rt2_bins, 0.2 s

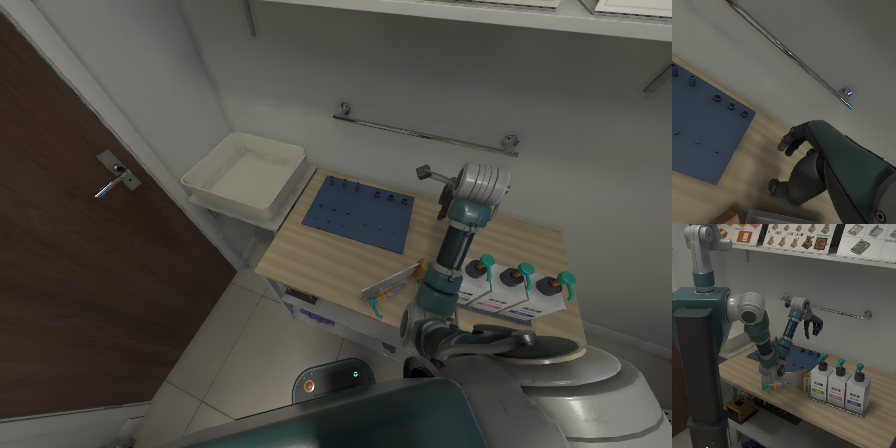R 448 -394 268, -1 -1 -100, 78 -62 -1, 42, tips 15 18 124, 24 75 125, 6 75 125, -10 40 66, -21 40 59. Base. Head -12 55. Camera 123 -19 762, 56 -12 -82, -21 -98 0

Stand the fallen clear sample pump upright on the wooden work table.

0 120 144 123 115 132 141 168 128 130 128 128 126 128 128 126 128 128 128 128 128 128 128 128 128 128 128 128
